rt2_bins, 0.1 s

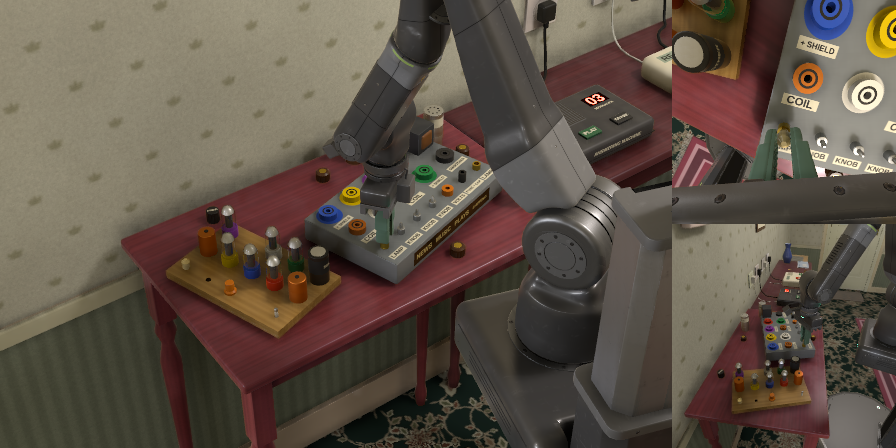R 367 170 879, 0 0 -100, 82 -58 0, 13. Camera -954 607 2025, 75 -20 -63, -28 -96 -3

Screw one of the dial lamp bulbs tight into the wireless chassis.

0 127 128 128 128 128 86 239
